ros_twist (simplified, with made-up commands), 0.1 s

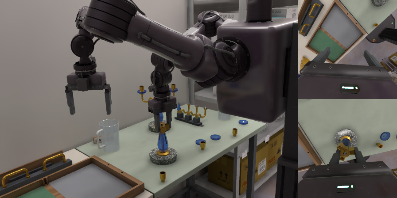R 425 19 145, 0 0 -100, -28 -96 0, 43. L 441 360 317, 0 0 -100, -84 -55 0, 110. Base. Camera -322 910 638, 65 -70 -30, -75 -66 -6

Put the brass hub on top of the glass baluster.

right_twist: {linear: {x: 0.001, y: 0.003, z: -0.018}, angular: {x: 0.00, y: 0.00, z: 0.00}}
right_gripper: {position: 0.038}
left_twist: {linear: {x: 0.000, y: 0.000, z: 0.000}, angular: {x: 0.00, y: 0.00, z: 0.00}}
left_gripper: {position: 0.110}
cmd_vel: {linear: {x: 0.000, y: 0.000}, angular: {z: 0.00}}
